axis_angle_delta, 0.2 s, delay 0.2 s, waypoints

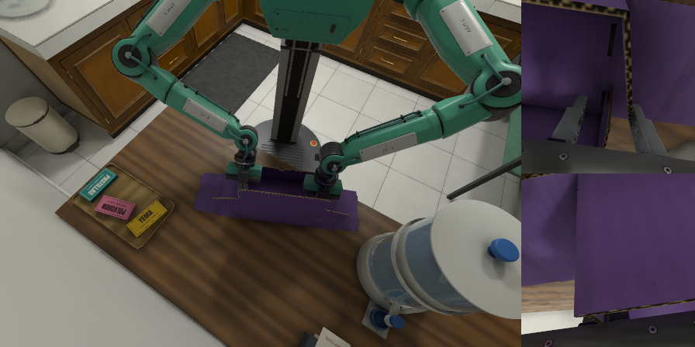R 618 -139 38, 67 2 -74, -3 100 0, 3. L 612 106 39, 38 -2 -93, 2 100 -1, 50. Base. Camera 910 -56 806, -46 -4 -89, -14 99 3

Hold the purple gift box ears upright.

right position: -0.1 -0.1 -0.6; rotation: 0.23 -0.88 -0.41 0.4; gripper: 0.0
left position: -3.6 0.5 2.0; rotation: -0.11 0.80 0.59 14.6; gripper: 4.6
base: 0.0 0.0 0.0
